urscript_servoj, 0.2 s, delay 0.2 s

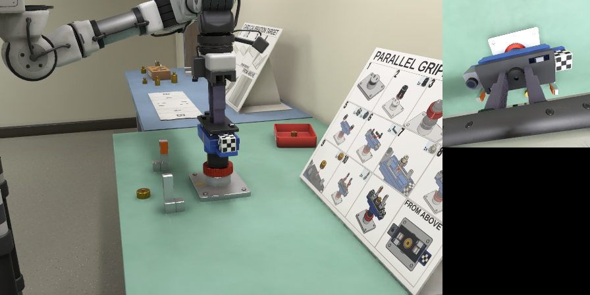R joints -5 103 81 107 75 95 88, 541 -361 149, 0 0 -100, -20 -98 0, 27. Torso joints 567. Base. Camera 178 -1156 367, 40 86 -31, 90 -43 -2
servoj([-0.0840, 1.8012, 1.4164, 1.8601, 1.3045, 1.6529, 1.5338])
rq_move(193)
set_torso([0.567])
set_base([0.000, 0.000, 0.0000])

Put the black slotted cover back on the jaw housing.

servoj([-0.0850, 1.7906, 1.4305, 1.8684, 1.3181, 1.6409, 1.5311])
rq_move(254)
set_base([0.000, 0.000, 0.0002])
